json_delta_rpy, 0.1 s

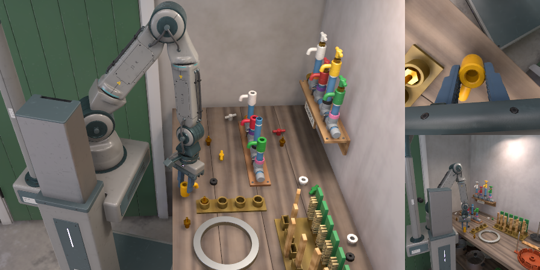R 91 -278 805, -12 6 -99, 44 90 0, 30. Base. Camera -893 -564 1898, 75 17 -64, 23 -97 1

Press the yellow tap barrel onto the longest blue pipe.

{"arm": {"position": {"x": 6.8, "y": -7.6, "z": 15.4}, "rotation": {"roll": -0.1, "pitch": 0.2, "yaw": 5.9}, "grip": 0.18}}
